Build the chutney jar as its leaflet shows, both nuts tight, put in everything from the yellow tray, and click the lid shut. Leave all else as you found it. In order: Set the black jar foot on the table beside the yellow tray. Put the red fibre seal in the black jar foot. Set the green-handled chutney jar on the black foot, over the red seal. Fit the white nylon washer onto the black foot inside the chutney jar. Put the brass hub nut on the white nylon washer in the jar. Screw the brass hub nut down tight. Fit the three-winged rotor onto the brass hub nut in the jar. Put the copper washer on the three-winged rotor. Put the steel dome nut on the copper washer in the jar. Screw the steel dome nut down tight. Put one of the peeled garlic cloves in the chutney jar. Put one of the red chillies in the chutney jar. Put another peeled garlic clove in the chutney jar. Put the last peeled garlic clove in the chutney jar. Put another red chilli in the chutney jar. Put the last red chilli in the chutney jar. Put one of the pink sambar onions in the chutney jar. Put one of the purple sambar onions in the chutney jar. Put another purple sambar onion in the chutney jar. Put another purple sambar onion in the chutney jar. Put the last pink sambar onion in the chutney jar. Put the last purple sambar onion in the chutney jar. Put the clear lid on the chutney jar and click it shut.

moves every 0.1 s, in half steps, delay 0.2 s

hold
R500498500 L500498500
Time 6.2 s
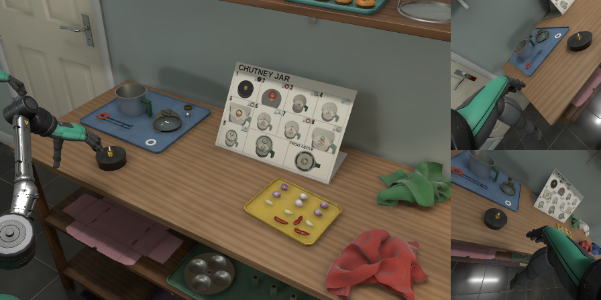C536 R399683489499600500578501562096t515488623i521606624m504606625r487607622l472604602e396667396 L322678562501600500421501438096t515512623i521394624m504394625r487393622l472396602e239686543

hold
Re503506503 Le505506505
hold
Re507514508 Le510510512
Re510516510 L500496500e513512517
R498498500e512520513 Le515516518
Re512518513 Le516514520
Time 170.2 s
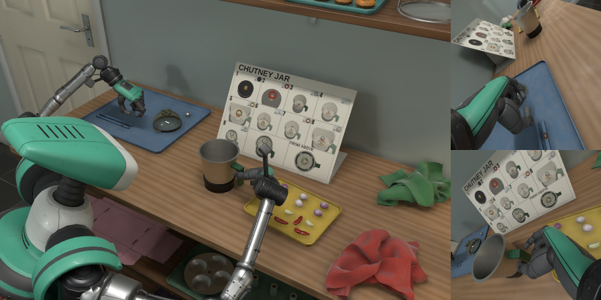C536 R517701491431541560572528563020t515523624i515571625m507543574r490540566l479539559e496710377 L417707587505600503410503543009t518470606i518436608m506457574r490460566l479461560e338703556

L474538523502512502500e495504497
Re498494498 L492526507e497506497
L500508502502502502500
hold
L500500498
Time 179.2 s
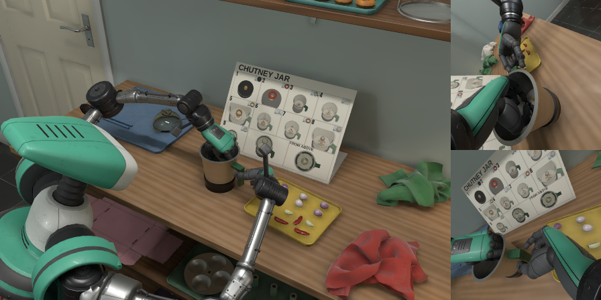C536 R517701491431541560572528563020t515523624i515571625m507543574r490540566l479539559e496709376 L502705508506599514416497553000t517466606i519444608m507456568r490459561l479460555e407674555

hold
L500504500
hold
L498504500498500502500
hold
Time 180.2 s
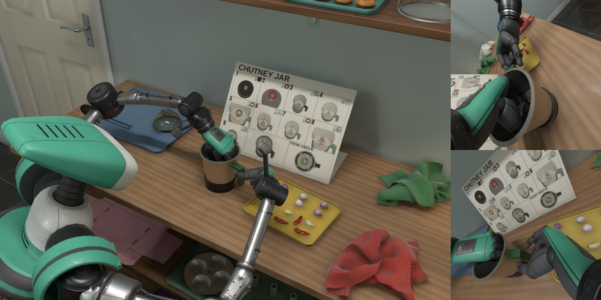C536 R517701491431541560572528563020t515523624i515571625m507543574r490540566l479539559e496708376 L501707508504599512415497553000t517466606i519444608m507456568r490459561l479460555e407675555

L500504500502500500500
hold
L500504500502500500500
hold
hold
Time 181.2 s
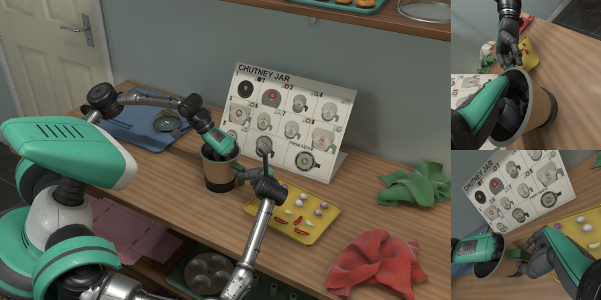C536 R517701491431541560572528563020t515523624i515571625m507543574r490540566l479539559e496709376 L501708508505599512415498553000t517465606i518444608m507456568r490459561l479460555e407675555

Li500501500
Lt500501500i500499500
Lt500502500
Lt500503501i500497500
Lt500503501
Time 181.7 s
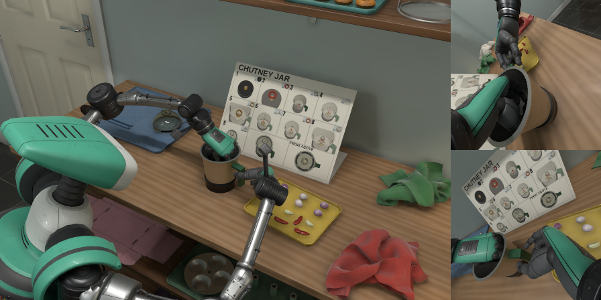C536 R517701491431541560572528563020t515523624i515571625m507543574r490540566l479539559e496709376 L501708508505599512415498553001t517466606i518443608m507456568r490459561l479460555e407676555

Lt500502500
L500502500t500502499i500497500
Lt500502499i499496500
hold
Lt500502500
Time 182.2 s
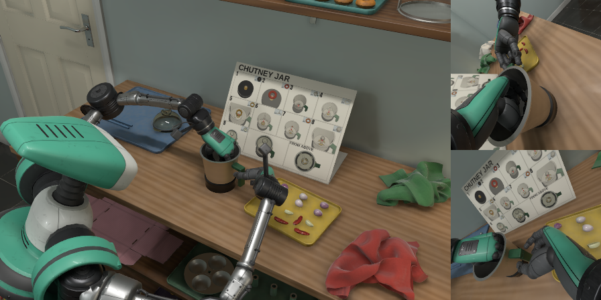C536 R517701491431541560572528563020t515523624i515571625m507543574r490540566l479539559e496708376 L501708508505599512415497553003t517468606i518442608m507456568r490459561l479460555e407676555

Li499496500
Lt500503501i499495500
Lt500503500
Lt500503500
Li499495500
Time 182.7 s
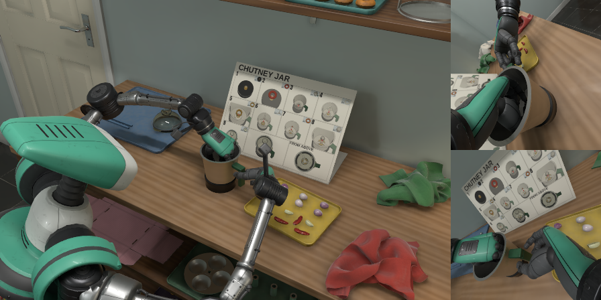C536 R517701491431541560572528563020t515523624i515571625m507543574r490540566l479539559e496709376 L501708508504599513415497553004t517468606i518442608m507456568r490459561l479460555e407675555

Lt500502500
Lt500500501i500499500m500500506r500501506l500501505
Lt500501500i500502499m500500505r500500504l500501504
Lt500501500i500503499m500500501r500500501l500500501
L500500500m500500497r500500497l500499498
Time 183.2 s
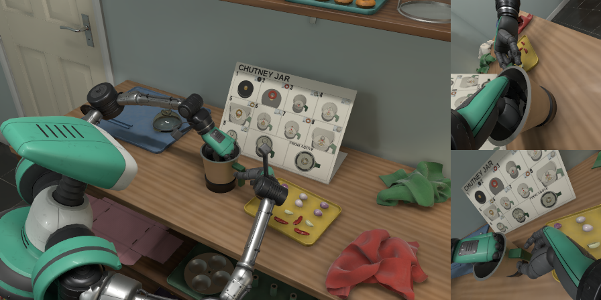C536 R517701491431541560572528563020t515523624i515571625m507543574r490540566l479539559e496709376 L501708508504599513415497553003t517467605i518442608m507457573r490460565l479461558e407675555

L500498500t500502501i500501499r500500497
L500490500
L498482500t500503501r500499500
L500468500i500499500m500500501l500500501
L500458500t500498501i499496501m500500502r500500502l500500502
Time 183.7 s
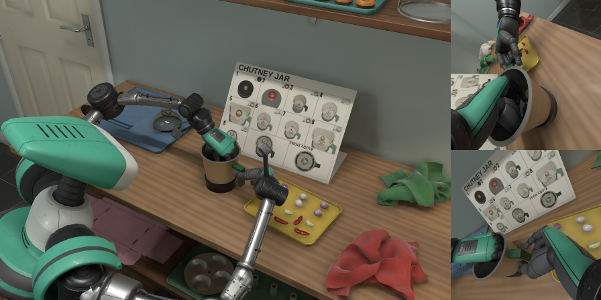C536 R517701491431541560572528563020t515523624i515571625m507543574r490540566l479539559e496709376 L501706508505599512415497553004t517469606i519443607m507457570r490460562l479460556e407675555

L498434500496500499500t500497500
L498414498492500500500m500500502r500500502l500500502e501472486
L497420497489500502500i500499500m499500502r500500502
L495440495487500501500m499500502
L497470497r500500502l500501501
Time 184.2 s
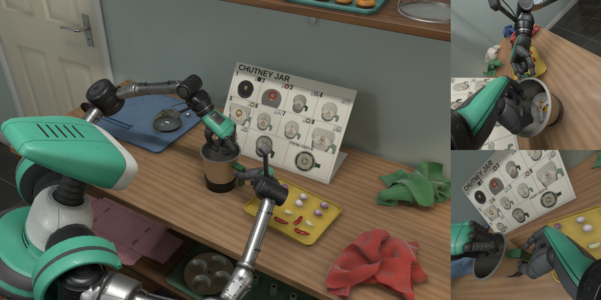C536 R517700491431541560572528563020t515523624i515571625m507543574r490540566l479539559e496708376 L501689507504600507415500553004t517467606i518439608m506457573r490459565l478460559e408670552

L500490500
L500498500
hold
hold
Lt501503505i499496506
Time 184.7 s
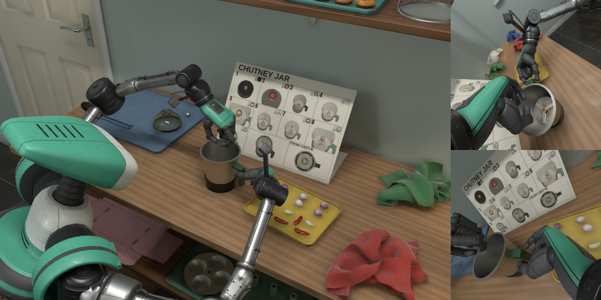C536 R517701491431540560572528563020t515523624i515571625m507543574r490540566l479539559e496708376 L500685507504600504416501553004t517467606i518439608m506457574r490459566l478461560e409669552

Lt501514514i497482515
Lt500530518i497466516
Lt500538511i498466508
Lt499528503i500476500
Lt498515498
Lt498506498
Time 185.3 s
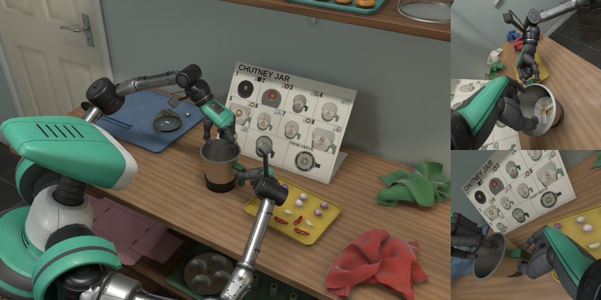C536 R517701491431541560572528563020t515523624i515571625m507543574r490540566l479539559e496708376 L500685507504600504415501553059t518503625i514401625m506457574r490459566l478461560e409669552

Lt498503499
hold
hold
hold
L497478503t500499500
L495460513500498500500t500497501i500501500
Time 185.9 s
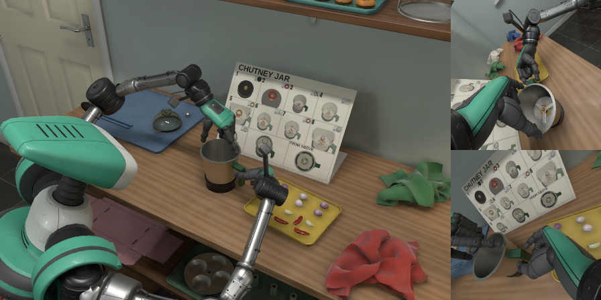C536 R517701491431541560572528563020t515523624i515571625m507543574r490540566l479539559e496708376 L500685507504600504415501553071t515513623i515396624m506457574r490459566l478461560e408669552

L488468538500494498500t500494502i500505502r500500499
L478490563502490498500t500495501i500502500e468502517
L473508576502490500500t500495501i500501500e458508524
L473514576502490500500t500490502i500507502m500500498r500500499l501499498
L476514574502490500500t500497500i500503500m501500500r500500501l501500500
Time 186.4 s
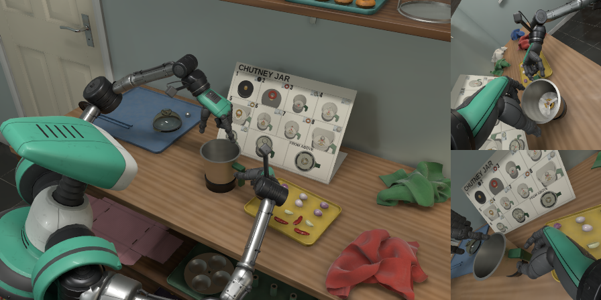C536 R517701491431540560572528563020t515523624i515571625m507543574r490540566l479539559e496709376 L497680517505600505413502549063t515506625i515401625m506457574r491459566l478461560e403669554

L476516574502490500500t500495501i500507501r499500500l500500499
L476518574502488500500t500504499i500495499r500500501l500500501
L473518576502488498500t500500499i500497498e462512516
L473516576502490498500i500500498
L474514574502490500500t500496499i500504498
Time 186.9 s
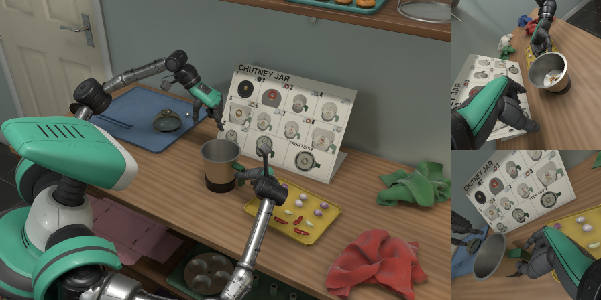C536 R517701491431541560572528563020t515523624i515571625m507543574r490540566l479539559e496709376 L491684536504600506409501541053t515501626i515409628m507457574r490460566l479461559e395674559

L476516574502490500500t500496500i500503498
L476516574504488501500t500495500i500505499
L473516576504488501500t500495500
L473516576502490498500t500493500i500505500e470508506
L476516574502490498500t500496500i500505500e474508505
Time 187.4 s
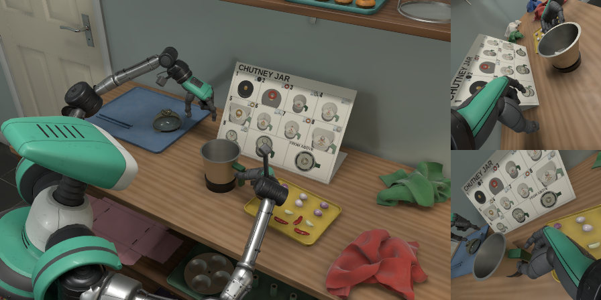C536 R517701491431540560572528563020t515523624i515571625m507543574r490540566l479539559e496709376 L484689557504600509405501531048t515497625i515412625m507457574r491459566l479461560e386678563

L474514574502488500500t500496500i500505500
L474516574502488500500t500496500i500505500
L476516574502490498500t500494500i500505500
L475516576504490499500t500496500i500505500
L476516574504490501500t500495500i500505500
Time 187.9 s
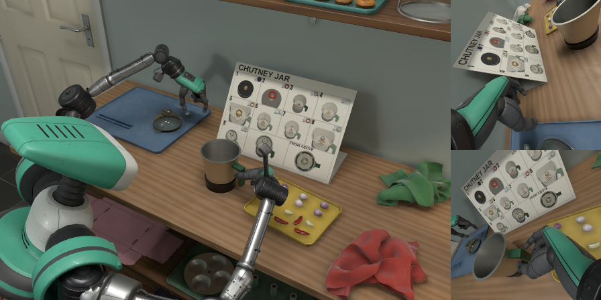C536 R517701491431540560572528563020t515523624i515571625m507543574r490540566l479539559e496709376 L477693577503599510402501521037t515490624i515420625m507457574r491459566l479461560e380682564

L474516574502488500500i500505500
L474518574502488500500t500494500i500505500e496502501
L476526573502490498500t500496500i500504500e492502500
L478536565502492498500t500496500i500503500
L485548542502494500500t500496500
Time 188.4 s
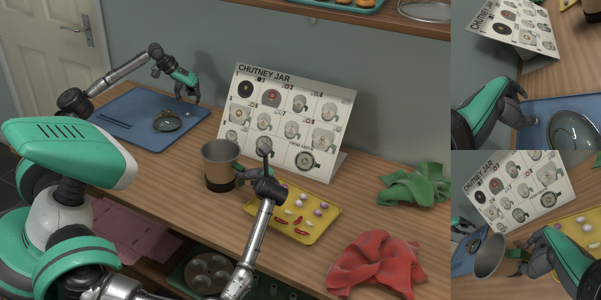C536 R517701491431541560572528563020t515523624i515571625m507543574r490540566l479539559e496708376 L470699600502599513401501510024t515482624i515429625m507457574r491459566l479461560e377684565

L494548519t500495500
L499530504t500495499i500506499r499500499l500500499
Lt500498500i499500500r499500500l500501500
Li500499500l500501500
L498498500l500500501
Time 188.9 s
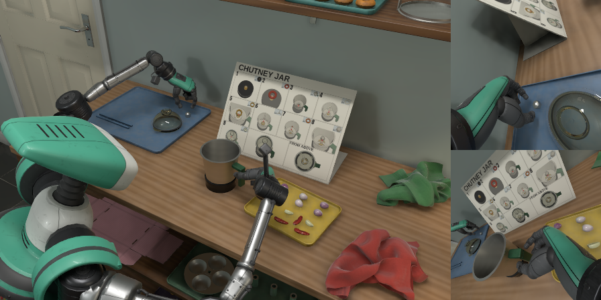C536 R517701491431541560572528563020t515523624i515571625m507543574r490540566l479539559e496708376 L468709608502599514400501507015t516475624i515433625m507457574r490459566l479461559e375688566

Li500499500
L500500500500512498500
L502504498500524498500t500499500
L502508498502538500500
L502512498502550500500
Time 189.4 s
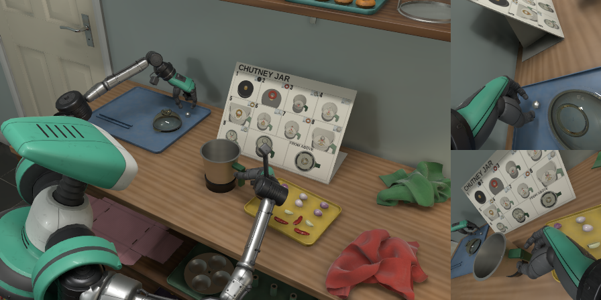C536 R517701491431541560572528563020t515523624i515571625m507543574r490540566l479539559e496708376 L468709608504599514401502515016t515475625i515431625m507457574r490459566l478461560e376688566

L502518498500550498500i500501500
L502522498500542498500
L500528498500526500500
L498532498
L498520500
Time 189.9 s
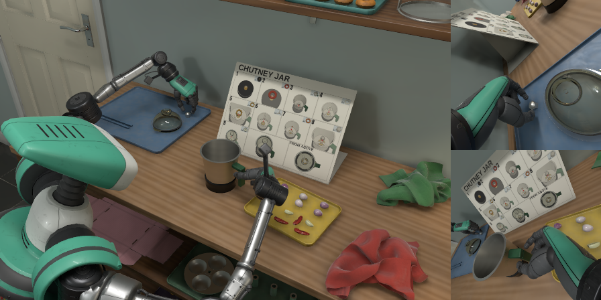C536 R517701491431541560572528563020t515523624i515571625m507543574r490540566l479539559e496708376 L469715608509599513414501552015t516475625i515432625m507457574r490459566l478461560e385689565

hold
hold
hold
L502502500500486500500t500495500i500504500
L504500501500474500500e475494503
L502500500500482498500i500505500
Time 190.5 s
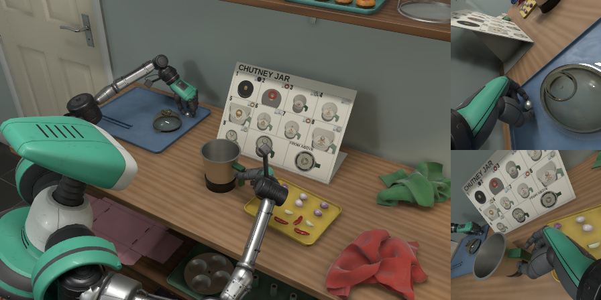C536 R517701491431540560572528563020t515523624i515571625m507543574r490540566l479539559e496709376 L469717608509599513414501551015t515475624i515432625m507457574r490459566l478461560e383690566

Lt501495500i500505500
L500500500498498500500t500495500i500505500
Lt501499500i500501500
Lt501496499i501504499m499500499r500500498l501500498
Lm500500497r500500497l501500497
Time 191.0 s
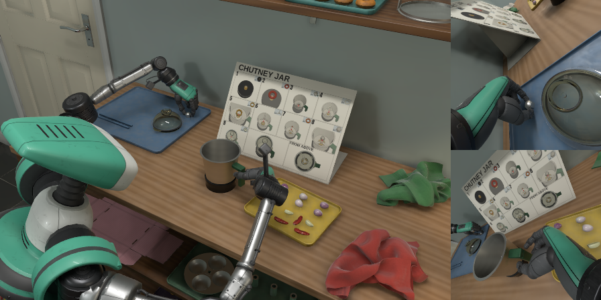C536 R517701491431541560572528563020t515523624i515571625m507543574r490540566l479539559e496709376 L469717608508599513409502541008t514470625i515438626m507457574r490459566l478461560e381690566

Lt501493499i501506499
Lm500500497r500500497l500500498
L500498500m500500497l500499498
L500494502t501494498r500499498
L500488502
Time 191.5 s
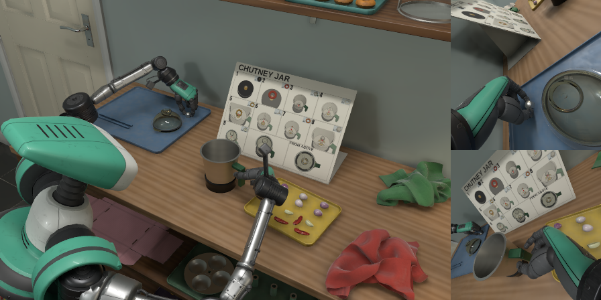C536 R517701491431541560572528563020t515523624i515571625m507543574r490540566l479539559e496709376 L469717608508599513409502541007t514470625i516438626m507457570r490460563l479461557e381690566

L500484500
L500486498
L500490498
L500494500
hold
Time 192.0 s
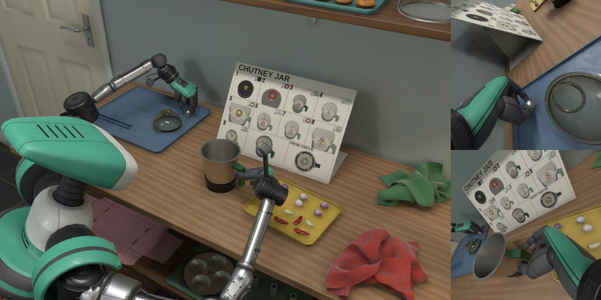C536 R517701491431541560572528563020t515523624i515571625m507543574r490540566l479539559e496709376 L469714608508599513409502541007t515469624i516438626m507457569r490459561l478460556e382689566

hold
hold
L503480488502496500500
L508464473500488500500t501494499i500506498r500500499l500500499
L517456440498474500500m500499499
L528460408498458500500i501506498
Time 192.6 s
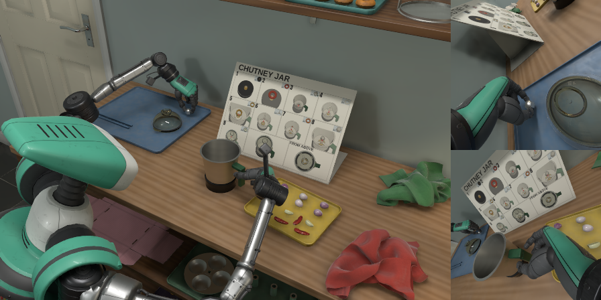C536 R517701491431541560572528563020t515523624i515571625m507543574r490540566l479539559e496709376 L470711606507599513408501539007t515469624i516438626m507457569r490459561l478460555e381688565

L536460391498448498500t501492498i501507498m500500499r500499499l501500499
L538458383498444498500t501491498i501508498m500500498r500499498l501499499e487480495
L538458381497440497500t501489497i501509497m500500497r500499498l500499498e508468493
L538458381497438497500t502488497i502511497r500499497e531460490
L538458381497438497500i502512496m500499497l500499498e550450484
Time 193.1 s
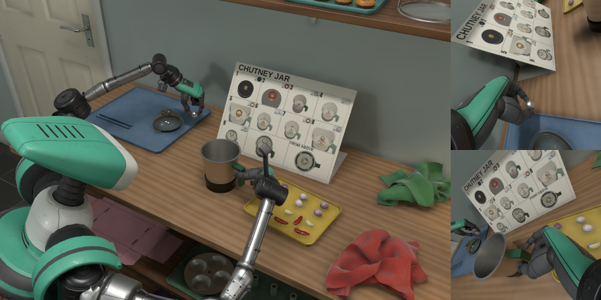C536 R517701491431540560572528563020t515523624i515571625m507543574r490540566l479539559e496708376 L479699577502599514400504491007t515469625i515439626m507456566r490458559l478459553e376683565

L538458383496438499500t501487496i502513496r500499498e575448477
L540456384496438499500e593448467
L538458381497438497500e600442452
L538458381497438497500e603434432
L538456381497440497500e603432414
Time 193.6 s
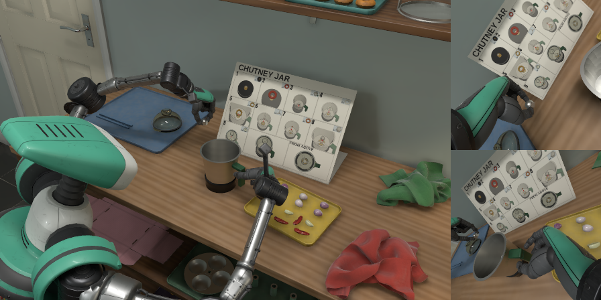C536 R517701491431541560572528563020t515523624i515571625m507543574r490540566l479539559e496708376 L488689548498599511418504442007t515469624i515439626m507455563r490457556l478458551e391673560

L538456383496442499500e598436397
L537462387498444500500e593448385
L532486399498452498500e579474399
L527512416498462498500e561492419
L515534452498478500500e536504459
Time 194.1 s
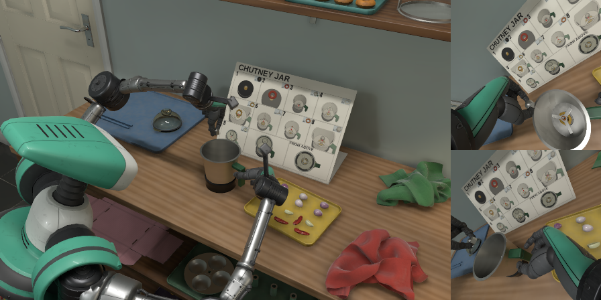C536 R517701491431540560572528563020t515523624i515571625m507543574r490540566l479539559e496708376 L499679514496600505464503407007t515468624i515439626m507455563r490457556l478458551e421655530

L504540482500492500500
L498528498
Lt501491498i502509497
Lt500494499i501506498
Lm500501502r500501501l501501501
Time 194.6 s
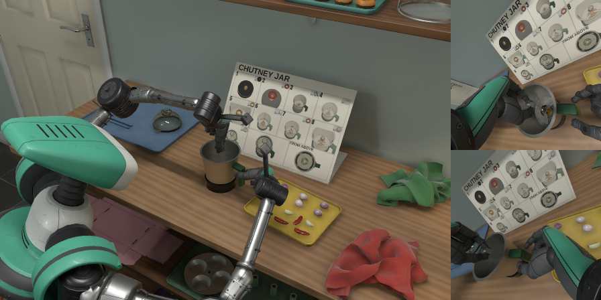C536 R517701491431541560572528563020t515523624i515571625m507543574r490540566l479539559e496709376 L501686507495600504474503403007t515469624i515439626m507455563r490457556l478458551e426657526

L500502502r500501502
L500522502501500506500t501493498i501507498l500501502
L500544500501500513500
L500556500501500513500
L500558500
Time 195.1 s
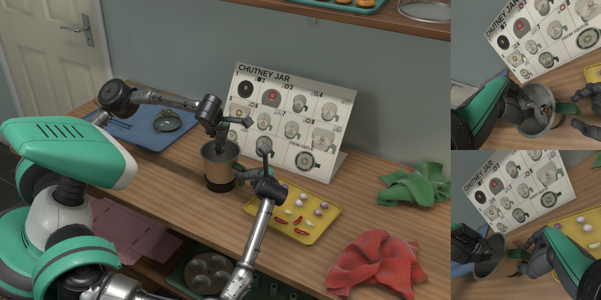C536 R517701491431541560572528563020t515523624i515571625m507543574r490540566l479539559e496708376 L501690507492600504474502404007t514469625i516438625m507456565r490458558l478459553e426657526

L498544500502500502500
L498526500e502504502
L498516500
L498512500
hold
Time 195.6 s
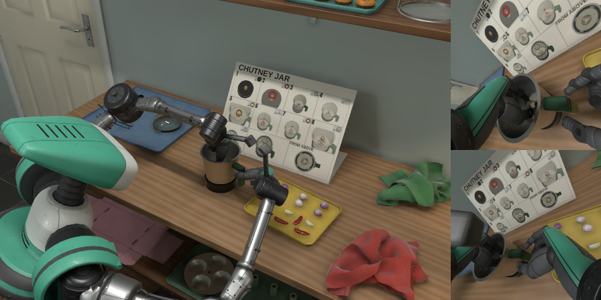C536 R517701491431541560572528563020t515523624i515571625m507543574r490540566l479539559e496708376 L501701508488599506474502404007t515469625i516438625m507456565r490458559l478459553e429662528

L500502500t501493498m500500501
Lt501491498i501509498l501500499
Lt501490497i501510497m500500499r500500499
Lt502488497i502512496m500499498r500499498l500499498
L500496500t502487497i502514496
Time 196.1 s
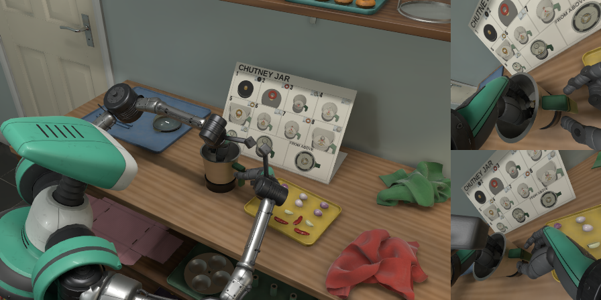C536 R517701491431541560572528563020t515523624i515571625m507543574r490540566l479539559e496709376 L500702507488599506474502404006t514469624i515438626m507456565r490458558l479459553e429662528

L500492500t502487496i502514495
L501492496t502488497i502512496m500500499r499500499
L499494494t501492498i501508498
L499498496t501493498i501506498m500500501r500500501l501500501
L500502500
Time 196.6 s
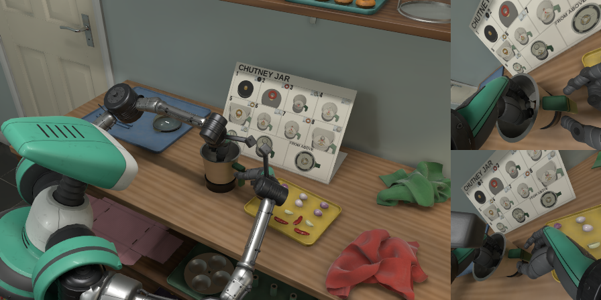C536 R517701491431541560572528563020t515523624i515571625m507543574r490540566l479539559e496709376 L501701507488599506474502404007t515469625i515439625m507455563r490457556l478458551e429662527

L500504500m499501502r500501502l501501501
L498504500l500501501
L498504500
L500504500
L500502500
